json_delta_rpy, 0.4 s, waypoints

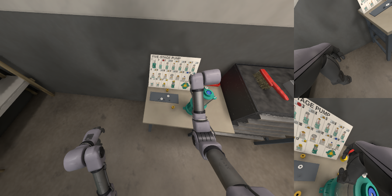R 595 -406 1006, 0 4 -100, 81 -59 -3, 17, tips 15 24 109, 23 69 110, 5 44 74, -11 40 66, -27 37 59. L 347 262 915, -1 6 -100, -100 2 1, 59, tips 15 -10 125, 24 -84 126, 5 -84 125, -14 -85 122, -36 -84 109. Base. Camera 225 -9 1574, 48 -7 -87, -14 -99 0

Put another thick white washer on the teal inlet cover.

{"right": {"position": {"x": 28.7, "y": 43.4, "z": -67.3}, "rotation": {"roll": -0.9, "pitch": -0.2, "yaw": 25.7}, "thumb": {"thumb_x": 0.1, "thumb_y": -0.2, "thumb_z": 0.0}, "index": {"index_x": -0.3, "index_y": 0.1, "index_z": 0.0}, "middle": {"middle_x": 0.0, "middle_y": 0.0, "middle_z": -0.4}, "ring": {"ring_x": -0.2, "ring_y": -0.1, "ring_z": -0.3}, "little": {"little_x": -0.3, "little_y": -0.1, "little_z": 0.1}}, "left": {"position": {"x": -0.3, "y": 0.1, "z": -0.1}, "thumb": {"thumb_x": 0.0, "thumb_y": 0.3, "thumb_z": 0.0}, "index": {"index_x": -0.3, "index_y": -0.2, "index_z": 0.0}, "middle": {"middle_x": 0.0, "middle_y": -0.1, "middle_z": 0.0}, "ring": {"ring_x": -0.3, "ring_y": 0.2, "ring_z": 0.0}, "little": {"little_x": 0.4, "little_y": -0.1, "little_z": 0.0}}, "base": {"forward": 0.0, "left": 0.1, "turn_left": 0.0}}
